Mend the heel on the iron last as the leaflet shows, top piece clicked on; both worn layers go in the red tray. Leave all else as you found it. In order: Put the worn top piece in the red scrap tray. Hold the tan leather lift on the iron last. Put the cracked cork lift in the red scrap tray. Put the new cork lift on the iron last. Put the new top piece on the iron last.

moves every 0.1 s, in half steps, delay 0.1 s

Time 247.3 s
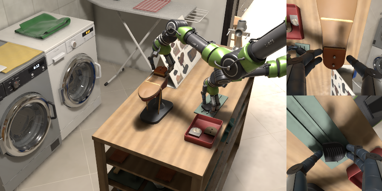C535 R583747579500600500540500408058t500463645i512538647m488538647e673667556 L522697587500600500413500550061t500540646i512462647m488461647e588647508

Rt500505500i500495500m500495500 L489440494502498496500t500504500i500495500m500496500
Rt500505500i500495500m500495500 L467428489504498493500t500508500i500491500m500492500
Rt500501500i500499500m500499500 L443428483507498488500m500492500
Rt500505499i500496499m500496499 L411444475511498483500
Rt500509498i500493499m500493499 L388460472515496481500
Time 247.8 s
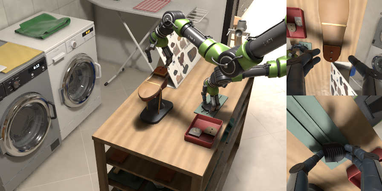C535 R583747579500600500540500408050t500467646i512534647m488534647e673667556 L517686586503600502413502549074t500546646i512455647m488456647e584644509

Rt500512497i500491498m500491498 L377478466517496482500
L382486466517496484500
Ri500491498m500491498 L409492471516498488500
L439492479511498492500
L468494487506498497500
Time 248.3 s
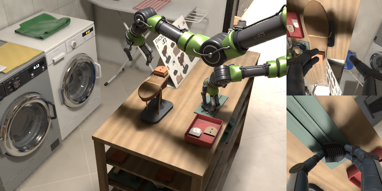C535 R583748579500600500540500408047t500468645i512533646m488533646e673667556 L494681580516598513412508548078t500548646i512453647m488453647e567631509

hold
hold
L503498499
hold
hold
